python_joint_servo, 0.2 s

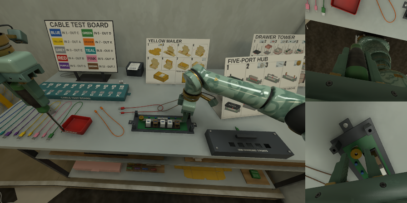R joints 89 29 -84 90 -136 111 131, 531 -132 55, 0 0 -100, -96 28 0, 31. L joints 147 68 -111 119 161 -127 95, 382 322 271, 0 0 -100, -2 -100 0, 29. Torso joints 284. Base. Camera 171 4 475, 74 4 -68, 5 -100 0
right.servo_j([1.552, 0.504, -1.459, 1.567, -2.370, 1.944, 2.278])
right.gripper.move(0.031)
left.servo_j([2.559, 1.189, -1.942, 2.085, 2.807, -2.218, 1.655])
left.gripper.move(0.029)
torso.move(0.284)
base.move(0.000, 0.000, 0.000)

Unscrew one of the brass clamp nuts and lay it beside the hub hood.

right.servo_j([1.515, 0.502, -1.434, 1.567, -2.409, 1.951, 2.453])
left.gripper.move(0.019)
